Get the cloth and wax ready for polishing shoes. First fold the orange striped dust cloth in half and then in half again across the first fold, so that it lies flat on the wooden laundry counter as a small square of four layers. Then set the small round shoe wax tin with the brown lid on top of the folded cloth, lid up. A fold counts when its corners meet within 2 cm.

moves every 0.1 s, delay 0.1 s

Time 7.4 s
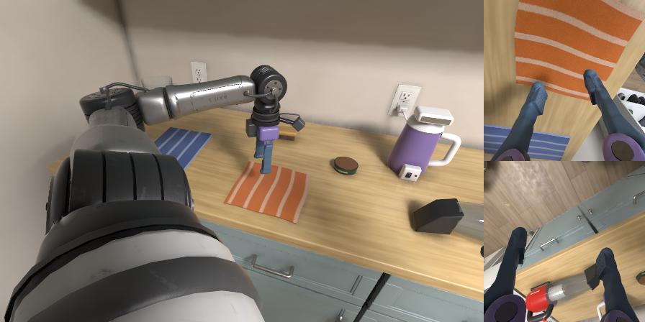C537 R585572285500600500458500591100e603529208 L515606389500600500509500400055e439556363

L509516495500518500500e504483505
L511520494500511500500e506480506
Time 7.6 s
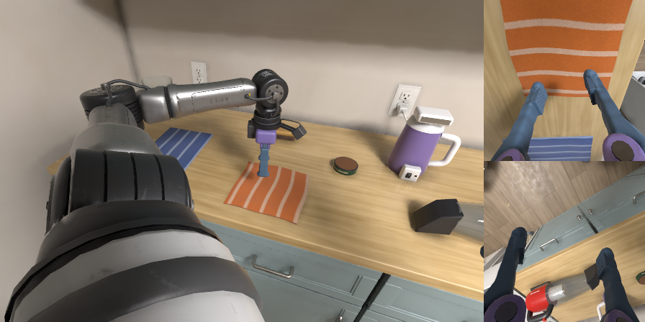C537 R585572285500600500458500591100e603530208 L516609388500600500486500401055e440555363

L511522494500511500500e511470507
L509525495500514499500e519449510
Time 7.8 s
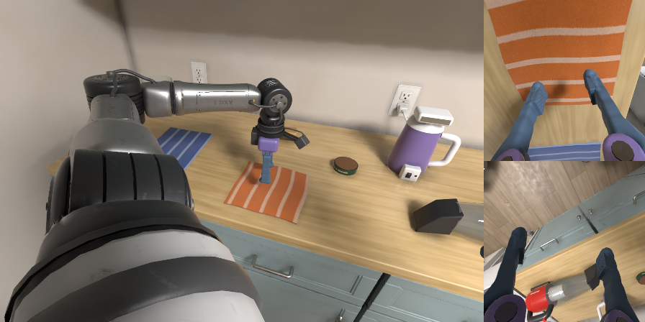C537 R585572285500600500458500591100e603530208 L519613386499600500478500402055e441550365

L507529496500515499500e528449509
L506525496500510500500
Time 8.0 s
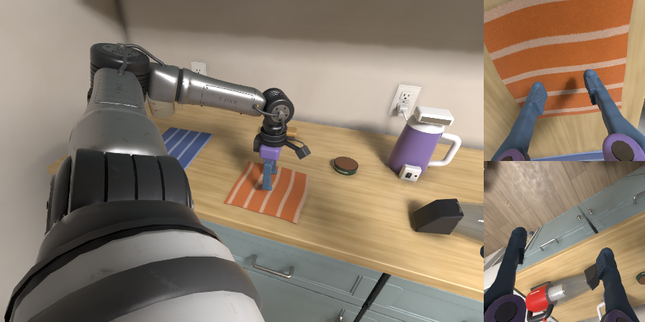C537 R585572285500600500458500591100e603529208 L520619385500600500467500406055e446538367

L503517498
L501509500
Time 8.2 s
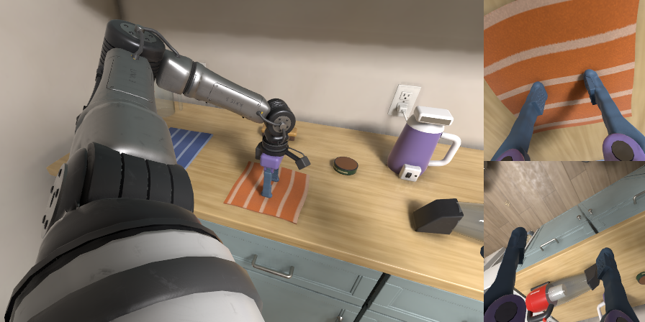C537 R585572285500600500458500591100e603529208 L521624385499600500462500408055e452531368

hold
hold
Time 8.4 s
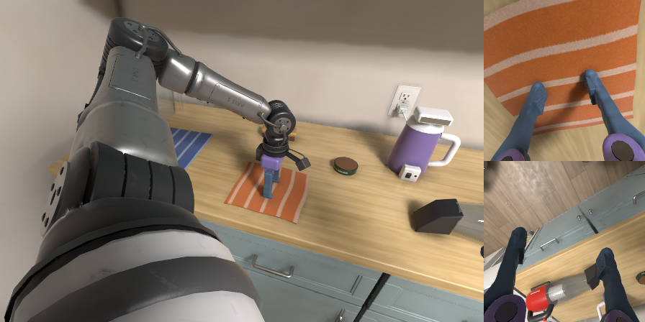C537 R585572285500600500458500591100e603529208 L522624385500600500461500408055e454530369

hold
hold
Le495510500
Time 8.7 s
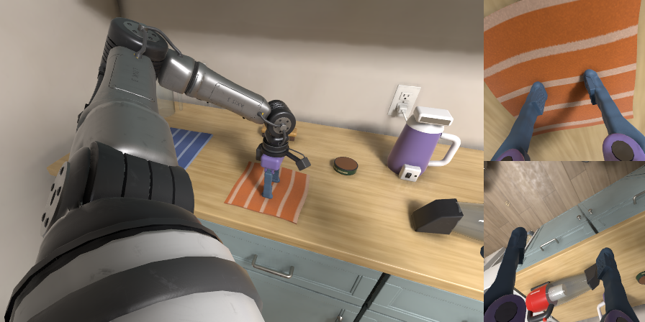C537 R585572285500600500458500591100e603530208 L522624385500600500461500408055e454530369

Le492517500
Le491516499
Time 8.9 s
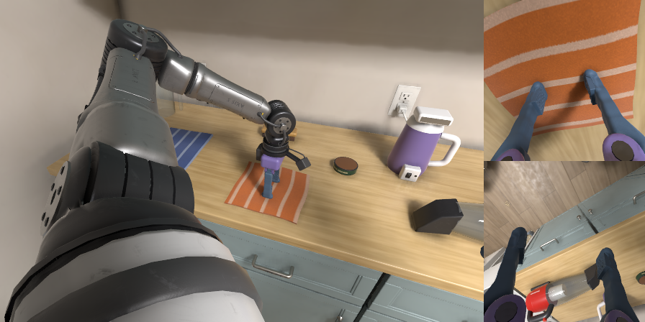C537 R585572285500600500458500591100e603529208 L522624385500600500461500408055e453532369

Le494514500
hold
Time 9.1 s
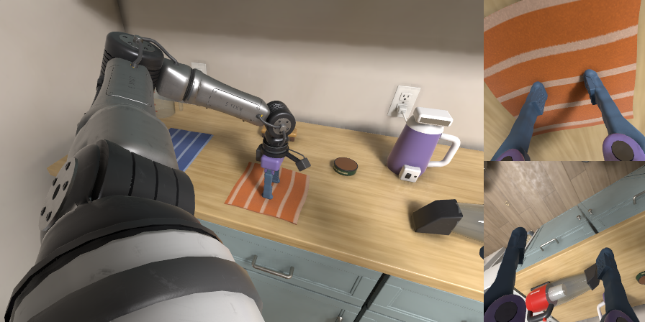C537 R585572285500600500458500591100e603530208 L522625385500600500461500408055e451536369

Le497506500
hold
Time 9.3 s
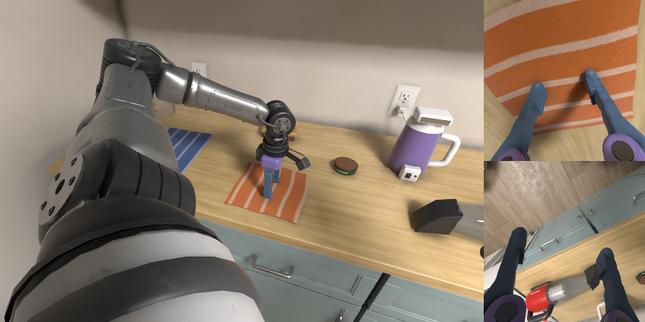C537 R585572285500600500458500591100e603530208 L522624385500600500461500408055e450537369

Le497505500
hold
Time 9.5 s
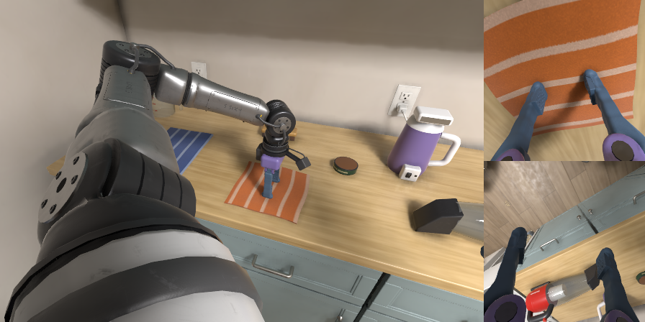C537 R585572285500600500458500591100e603529208 L522624385500600500461500408055e450538369

hold
hold
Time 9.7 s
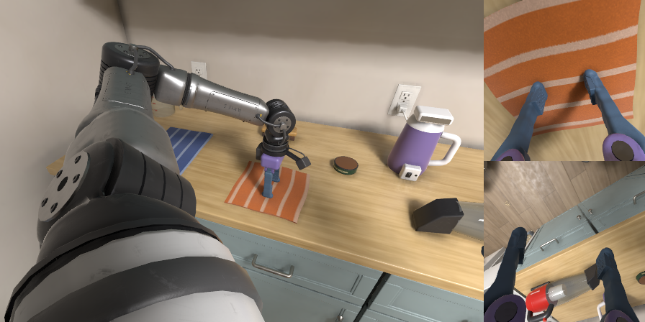C537 R585571285500600500458500591100e603529208 L522624385500600500461500408055e449539368

L503505483500498500500
L508504465500497500500
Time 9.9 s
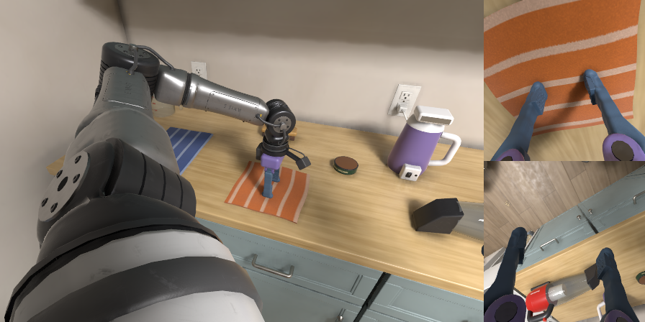C537 R585571285500600500458500591100e603529208 L522624385500600500461500408055e449539368

L509504458500497500500e509488502
L508504461500497500500e514483503
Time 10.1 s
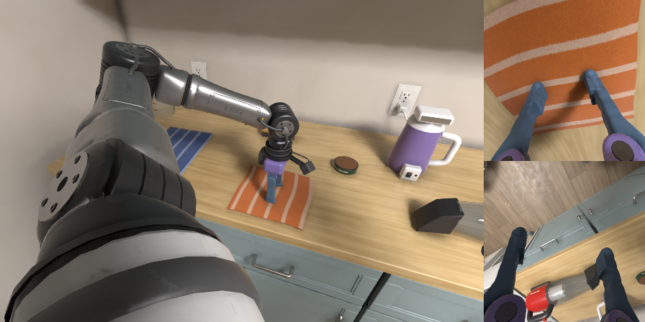C537 R585571285500600500458500591100e603529208 L524624378500600500463500407055e450538368

L505504474
L502503487501499501500
